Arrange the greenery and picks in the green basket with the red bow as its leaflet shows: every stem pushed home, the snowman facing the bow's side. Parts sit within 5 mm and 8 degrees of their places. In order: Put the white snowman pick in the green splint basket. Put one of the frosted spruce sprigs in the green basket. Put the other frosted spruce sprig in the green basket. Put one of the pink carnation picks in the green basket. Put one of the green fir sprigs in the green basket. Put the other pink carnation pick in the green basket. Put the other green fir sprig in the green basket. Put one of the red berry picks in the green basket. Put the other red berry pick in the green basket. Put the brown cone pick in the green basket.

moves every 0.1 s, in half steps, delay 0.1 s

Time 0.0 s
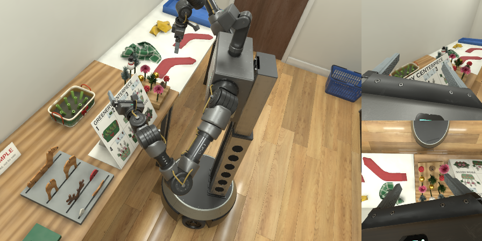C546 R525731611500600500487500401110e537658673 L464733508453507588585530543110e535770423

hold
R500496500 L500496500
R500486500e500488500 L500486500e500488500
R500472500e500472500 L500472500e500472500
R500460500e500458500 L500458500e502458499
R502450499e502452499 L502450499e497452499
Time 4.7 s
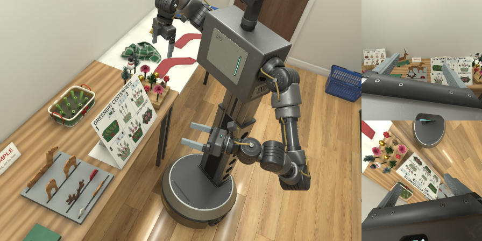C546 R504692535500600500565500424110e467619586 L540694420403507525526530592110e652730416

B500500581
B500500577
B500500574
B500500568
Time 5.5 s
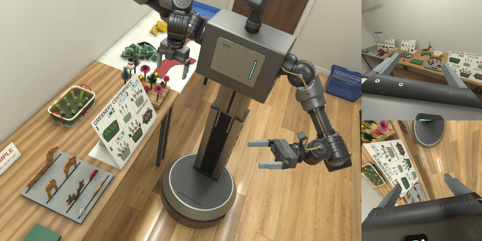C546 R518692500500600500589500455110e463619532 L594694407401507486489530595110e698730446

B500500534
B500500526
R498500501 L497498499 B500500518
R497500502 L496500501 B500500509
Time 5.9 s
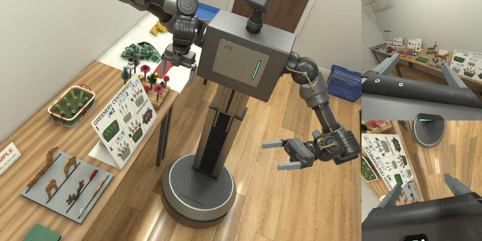C546 R522692494500600500592500461110e465619523 L605694408403507479482530594110e705730453

R497500502
hold
L498498501
hold
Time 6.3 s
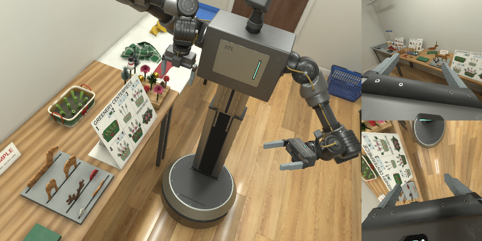C546 R522692493500600500593500462110e465619521 L606694408403507478481530593110e707730455

hold
hold
hold
hold
hold
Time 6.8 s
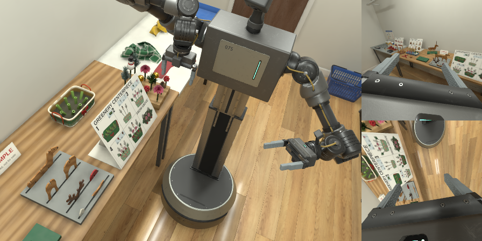C546 R522692493500600500593500462110e465619521 L606694408403507478481530593110e707730455

B505500500
B513500500
B523500500
B532500501
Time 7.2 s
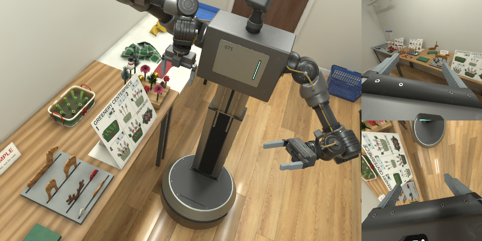C546 R521692491500600499593500462110e463619517 L605693406403507478481531593110e705730450

B540500501
B549500500
B555500500
B561500501
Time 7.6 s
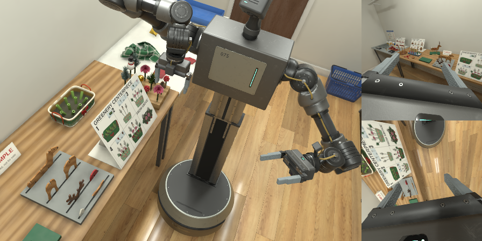C546 R515692477500600500593500462110e458619504 L599694391403507478481530593110e700730438

B566500501
B569500500
B572500500
B575500501
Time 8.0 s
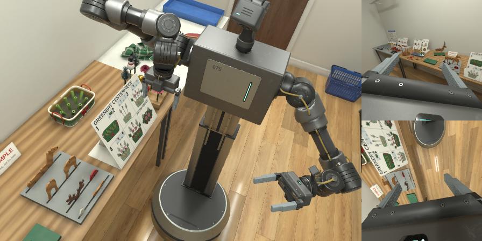C546 R504692449500600500593500462110e446619473 L588694363403507477480530593110e687730407

B574500501
B573500501
B571500500
B568500501
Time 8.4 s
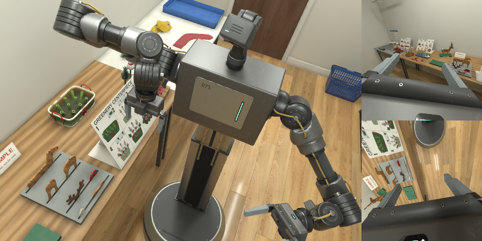C546 R494692423500600500593500463110e437619451 L578694338403507477480530593110e679730386

B561500501
B556500501
B550500500
B542500500
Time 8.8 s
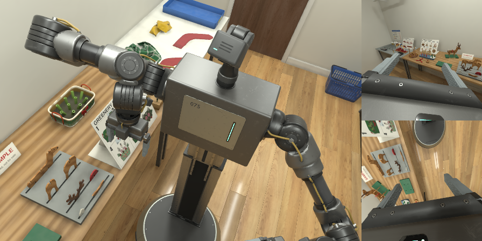C546 R483692396500600500593500463110e426619422 L568694311403507477480530593110e668730357

B534500500
B526500500
B517500500
hold
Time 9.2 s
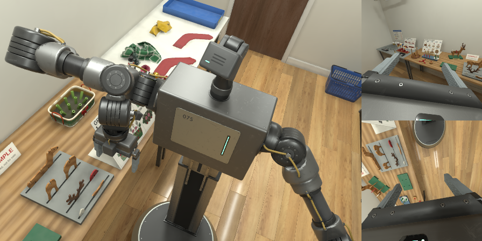C546 R479692385500600500593500463110e422619413 L563694299403507477480530593110e664730348

B501500495
B499500487
B499500477
L494500499 B499500469
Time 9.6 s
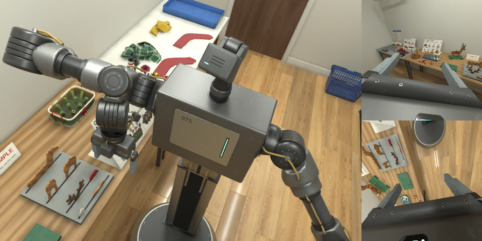C546 R478692386500600500592500461110e421619416 L560694299402507479482530594110e660730343

B500500460
B500500451
R497500502 B500500443
B500500436
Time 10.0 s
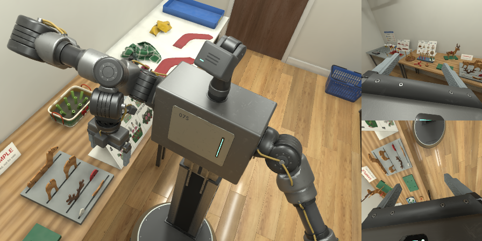C546 R471692395500600500587500450110e418619434 L542694299401507491494530595110e646730330

L500498506 B500500430
R500500503 B500500426
L497500500 B500500421
B500500418
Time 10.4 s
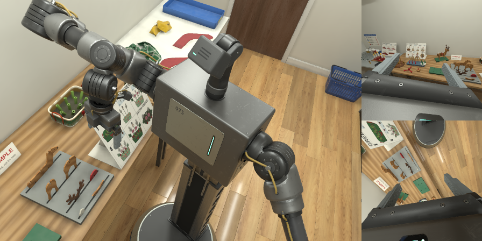C546 R464692411500600500576500436110e419619455 L517694304401507509511530595110e628730317

B500500415
B500500414
B500500413
B500500414
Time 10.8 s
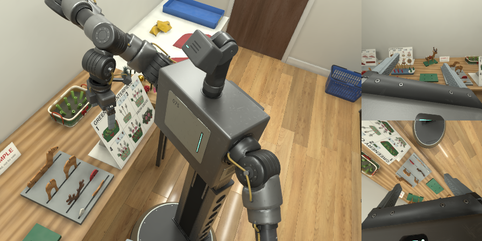C546 R460692434500600500559500419110e426619488 L485694317406507532533530590110e596730304

B500500416
B500500420
B500500422
B500500427
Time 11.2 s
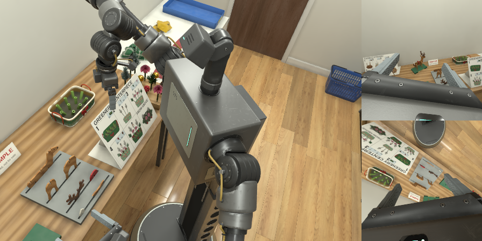C546 R461692457500600500538499407110e441619517 L458694338416507554553530579110e562730298

B500500433
B500500441
B500500448
L502500498 B500500457
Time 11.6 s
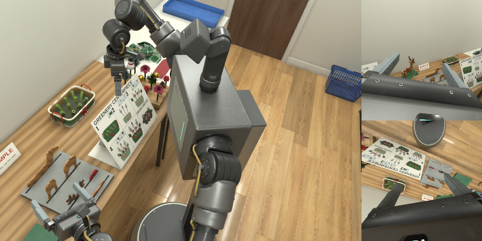C546 R466692476500600499519499402110e458619538 L439694359428507569568530567110e534730300

B500500465
L502500496 B500500473
R500500498 B500500483
L502500496 B500500492
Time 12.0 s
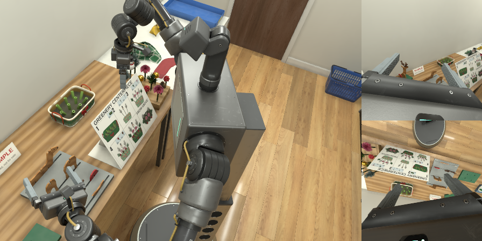C546 R470692485500600499508499400110e469619548 L432694372436507577574530560110e519730303

hold
hold
hold
hold
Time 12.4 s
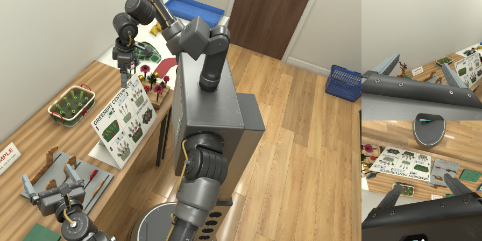C546 R471692486500600500507500400110e471619549 L431694373437507577575530558110e517730303

R500500500
hold
hold
hold
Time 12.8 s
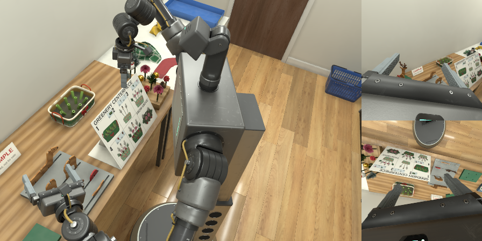C546 R470692486500600500507500400110e470619549 L431694373437507577575530558110e517730303

E494499
E472496
E440490
E405485
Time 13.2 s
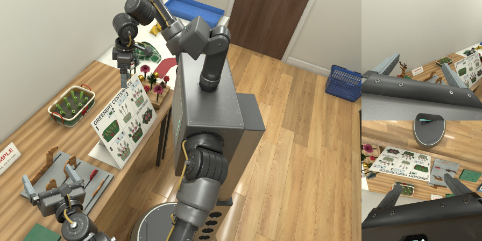C546 R471692486500600500507500400110e470619549 L431694373437507577575530559110e517730303

E380481
E368479
E374480
E397483
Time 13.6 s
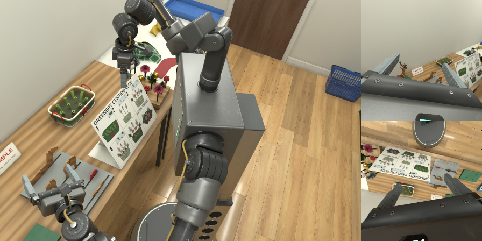C546 R470692486500600500507500400110e470619549 L431694373437507577575530559110e517730303

E432489
hold
hold
hold
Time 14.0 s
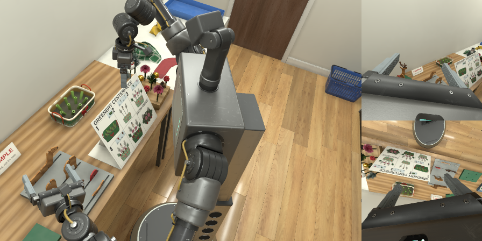C546 R471692486500600500507500400110e470619549 L431694373437507577575530559110e517730303

hold
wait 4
R498502499496504499500
R495506496491510496500
R491512496485518494500
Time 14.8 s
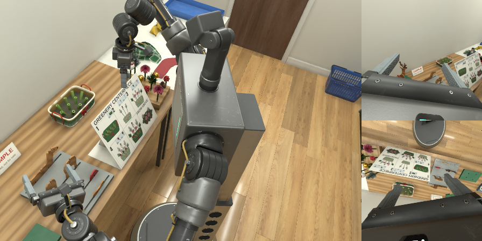C546 R470692486500600499506499400110e470619550 L431694373437507577575530559110e517730303

R487516498481524492500
R484520498477530491500
R480524498472538487500
R473526500469546485500
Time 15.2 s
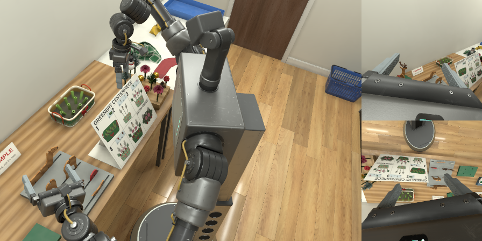C546 R468695485505599485488485402110e470630560 L431694373437507577575530559110e517730303

R468528504466554483500
R462532512462560480500
R458536521462568477500
R452540532463576476500
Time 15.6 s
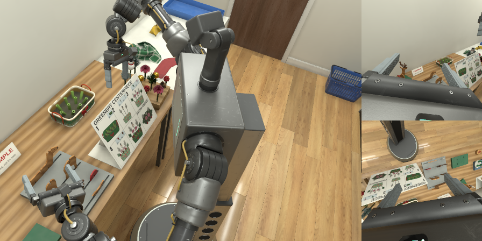C546 R461701486506592460452468418110e476647575 L431694373437507577575530559110e517730303

R447546546466582473500
R445552562465588470500
R449558581468592469500
R453566602470598471500
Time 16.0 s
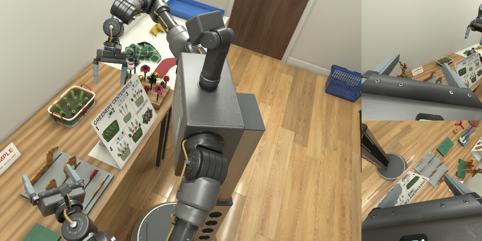C546 R451710495495579439412467465110e493664590 L431694373437507577575530558110e517730303

R462572623472602470500
R474576644475604470500
R491578659480602470500
R509576672484600471500
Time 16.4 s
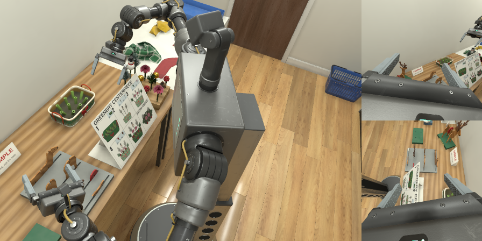C546 R444722516471572437404484525110e514672597 L431694373437507577575530558110e517730303

R529572679489598475500
R548566686492598477500e644482496 Le500500500
R567556684497594480500e637468485
R580542679500588483500e620456478
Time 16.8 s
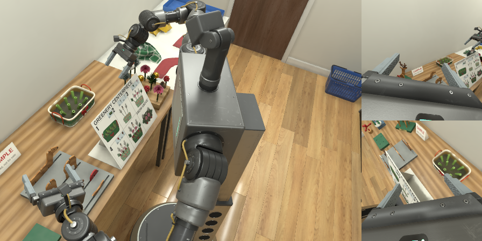C546 R449737550449574457439504579110e543673599 L431694373437507577575530558110e517730303

R588530668502580487500e609452473
R593518654504572491500e592452468
R596510641506566492500e579454466
R590498622507558493500e568456468
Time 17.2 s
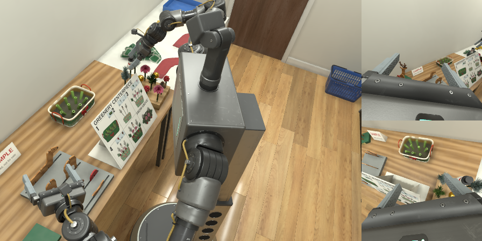C546 R468743586441580492495507600110e568662593 L431694373437507577575530559110e517730303

R580494600509548494500e553460472
R569490579508536496500e540464475
R554492559507528497500e530472480
R535492537506518499500e518480486
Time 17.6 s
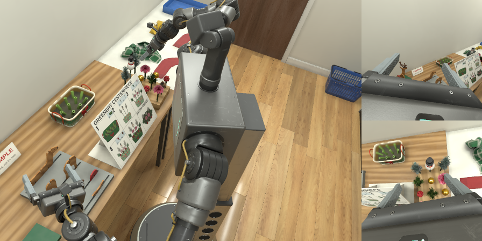C546 R481742603444582512523502597110e575657588 L431694373437507577575530559110e518730303

R519496518503510500500
hold
hold
hold
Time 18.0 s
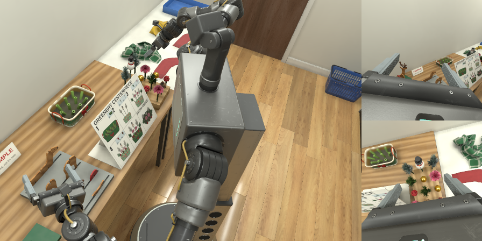C546 R486741609446582518532500595110e578654586 L431694373437507577575530559110e517730303

R489510502500500500460
R480520503500500500460
R464538509500500500460
R451550509500500500464
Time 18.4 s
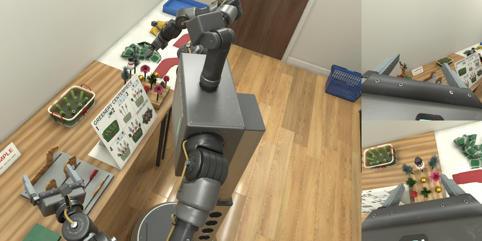C546 R484744609446582518532500595086e576655588 L431694373437507577575530559110e517730303

R445560512
R442562512
R443562511
R443562511
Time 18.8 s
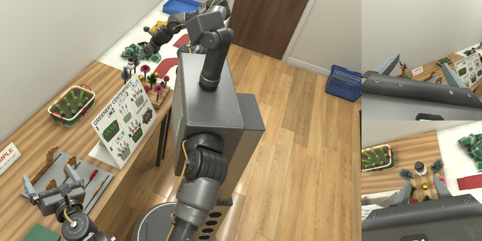C546 R473755611446582518532500595057e565662594 L431694373437507577575530558110e517730303

R446562510
R450566511
R456568510
R464566509
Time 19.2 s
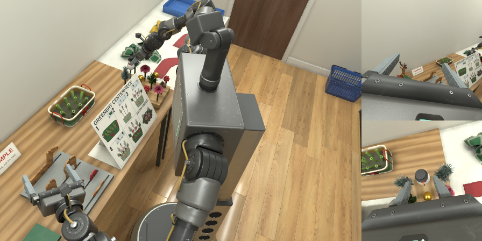C546 R462769614446582518532500595057e546670599 L431694373437507577575530559110e517730303

R475558507
R484546505
R490532503
R494522501
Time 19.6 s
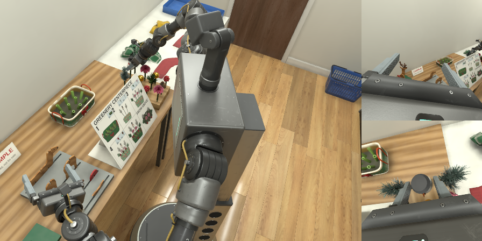C546 R458778615446582518532500595057e538673599 L431694373437507577575530559110e517730303

hold
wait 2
R500500500500500500482
hold
hold
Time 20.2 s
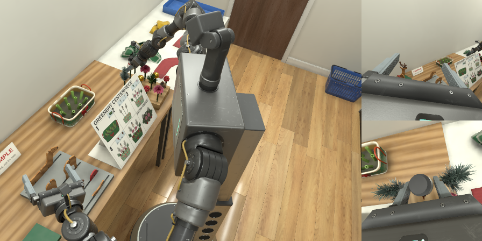C546 R458781615446582518532500595057e535674600 L431694373437507577575530559110e517730303

hold
hold
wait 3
R500486500
R500472500
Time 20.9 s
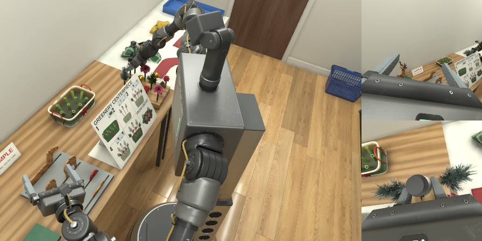C546 R458781615446582518532500595045e536674600 L431694373437507577575530559110e517730303

R500456500e534490500
R500448500e541490498
R498444499
R494444498
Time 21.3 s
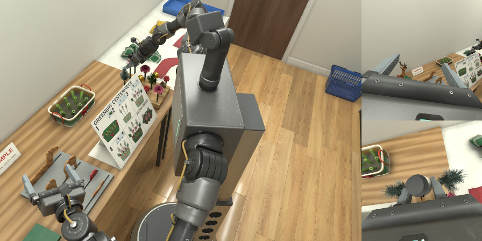C546 R458774615446582518532500595045e541673599 L431694373437507577575530559110e517730303

R474446491
R451450482
R427456472502500501500
R407462465
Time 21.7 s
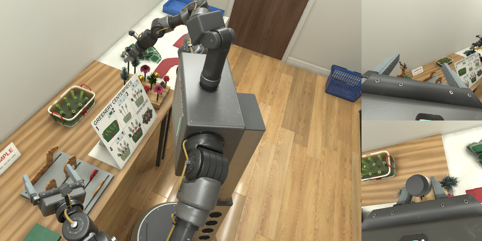C546 R452762613446582518532500595045e541672599 L431694373437507577575530559110e518730303

R394466458
R392472454
R392474449
R394478445500502503500
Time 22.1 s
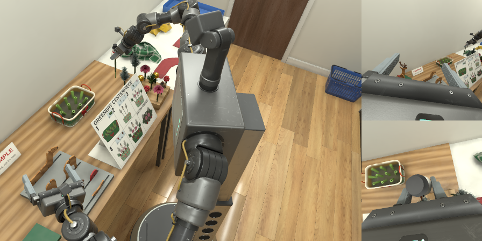C546 R432756605445582519532500595045e525675599 L431694373437507577575530559110e517730303

R395480441
R398482436500502500500
R399484434e391506470
R400488430500502497500e388506461
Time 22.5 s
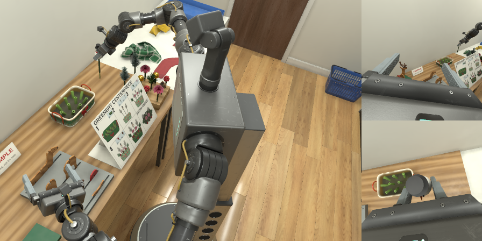C546 R412752594445581519533500594045e505678595 L431694373437507577575530559110e517730303

R401494428500502497500e388506453
R405500426499502494500e388506446
R405506426499502492500
R407510428497502490500
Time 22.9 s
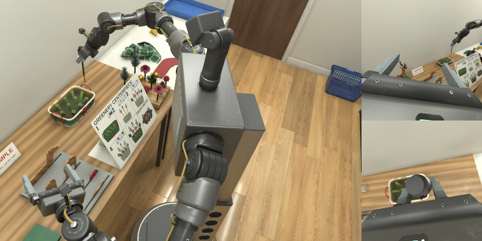C546 R395752582447583519534500594045e489679588 L431694373437507577575530559110e517730303

R408516429497504488500
R412524431497504488500
R426532439495502489500
R445538453497502490500
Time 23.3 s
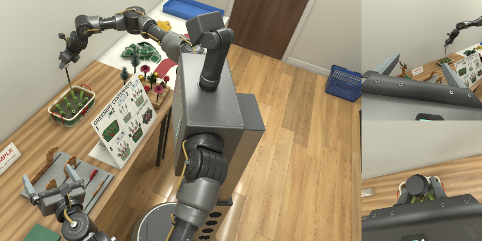C546 R377755568454587518536500593045e467680572 L431694373437507577575530559110e517730303

R468534472
R485524487
R497514498
hold
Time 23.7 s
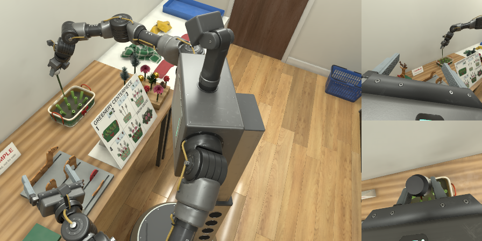C546 R369761561458589517537500593045e457683560 L430694373437507577575530559110e517730303

hold
hold
R500500500
R502502501
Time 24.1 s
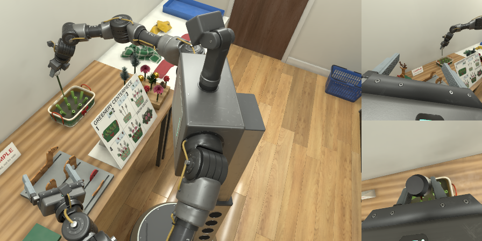C546 R369762561458589517536500593045e457684560 L431694373437507577575530559110e517730303

R504506501
R504510501498500499500
R503512500
R503512500
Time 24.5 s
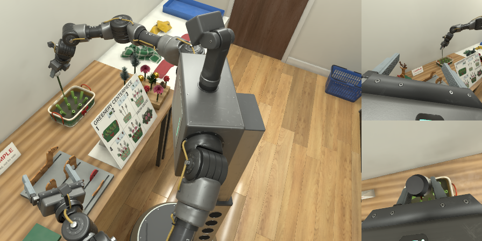C546 R370763561458589516537500593045e457685560 L431694373437507577575530559110e517730303

R503512500
R503510500
R503510500
R503512500
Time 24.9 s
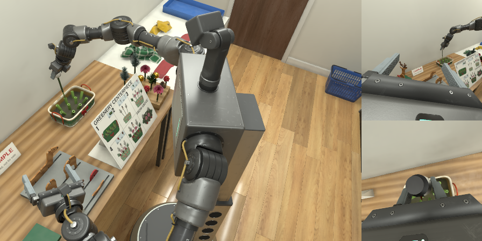C546 R370765561458589516537500593045e457686560 L431694373437507577575530559110e517730303

R501514498
R501512498
R501510498
R501510498
